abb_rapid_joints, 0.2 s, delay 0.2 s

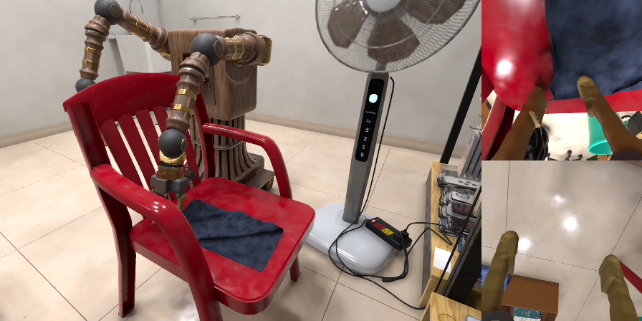R joints 121 1 1 96 -2 -24 2, 475 -239 452, 0 0 -100, 0 100 0, 100. L joints 98 2 -9 59 18 -22 0, 626 316 385, 30 6 -95, -29 96 -4, 40. Torso joints 18. Camera 987 797 826, -75 -50 -42, -56 83 0
T_ROB_R: MoveAbsJ [121.1,0.6,0.6,96.1,-1.9,-24.1,1.5], vmax, fine, tool0;
T_ROB_R: g_MoveTo 100.0;
T_ROB_L: MoveAbsJ [98.1,2.4,-9.4,58.6,17.6,-21.8,-0.2], vmax, fine, tool0;
T_ROB_L: g_MoveTo 39.9;
Set_torso [17.7];

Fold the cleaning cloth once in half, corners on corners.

T_ROB_L: MoveAbsJ [105.0,2.6,-8.4,69.5,17.4,-17.8,-1.8], vmax, fine, tool0;
